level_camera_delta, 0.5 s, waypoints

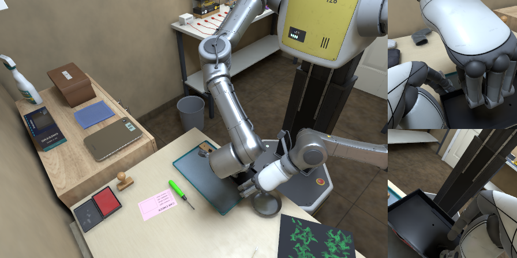R 99 698 490, -1 100 7, 66 -4 75, 9, tips 16 33 134, 16 68 136, 7 47 80, -11 44 72. L 143 718 456, -26 89 38, 77 -4 63, 82, tips 11 -2 134, 26 -100 136, 7 -101 136, -11 -47 60. Base. Camera 777, -6 70 71, 100 8 0

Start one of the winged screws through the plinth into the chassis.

R499510501501500500501t499500500i500500500m500500500r500500499 L500500500500500500485t501469498i499516500m500516499r500501500 B500500500
